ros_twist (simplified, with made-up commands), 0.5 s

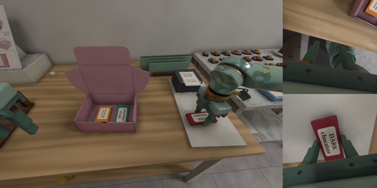R 454 -298 833, 0 0 -100, -100 1 0, 52. L 398 249 978, 1 0 -100, 0 -100 0, 50. Base. Head -8 44. Camera 228 -19 1220, 71 -10 -69, -14 -99 -1

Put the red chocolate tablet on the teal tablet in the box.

right_twist: {linear: {x: 0.016, y: 0.115, z: 0.194}, angular: {x: 0.01, y: -0.01, z: 0.70}}
right_gripper: {position: 0.047}
left_twist: {linear: {x: 0.000, y: 0.000, z: 0.000}, angular: {x: 0.00, y: 0.00, z: 0.00}}
left_gripper: {position: 0.050}
cmd_vel: {linear: {x: 0.000, y: 0.000}, angular: {z: 0.000}}
head: {pan: 0.00, tilt: 0.00}
